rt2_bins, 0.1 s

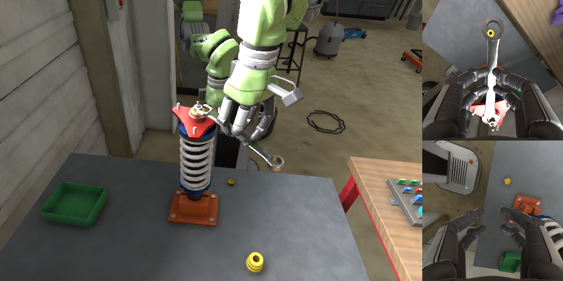R 419 -44 222, 0 0 -100, 95 32 0, 27, tips 18 -22 147, 18 22 147, -18 22 146, -18 -22 146. L 675 39 409, 0 0 -100, 76 -65 0, 4, tips 18 6 144, 18 -14 145, -18 -15 145, -18 9 145. Base. Camera 1073 20 726, -75 -8 -65, -16 98 6

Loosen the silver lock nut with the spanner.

0 128 128 128 128 128 128 199 128 128 128 128 128 128 128 128 128 128 128 128 127 127 128 128 128 128 255 128 128 128 128 128 128 128 128 128 128 128 128 128 128 128
